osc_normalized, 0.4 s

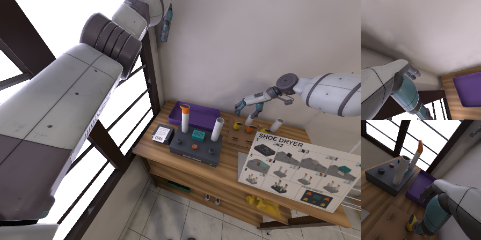R 660 -442 190, 0 0 -100, 39 92 0, 62, tips 21 17 153, 33 99 154, 9 99 154. L 924 47 549, -26 22 -94, -96 -4 26, 119, tips 21 14 152, 30 -130 154, 6 -130 154. Base. Camera 132 -4 711, 69 -3 -72, -5 -100 0

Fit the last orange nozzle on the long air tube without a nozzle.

[0.003, -0.448, -0.242, -0.005, -0.001, 0.017, -0.04, 0.000, 0.000, 0.000, 0.000, 0.000, 0.000, 0.000, 0.000, 0.000, 0.000, 0.000, 0.000, 0.000, 0.000, 0.000, -1.00, 0.000, 0.000, 0.000, 0.000, 0.000, 0.000, 0.000, 0.000, 0.000, 0.000, 0.000, 0.000]
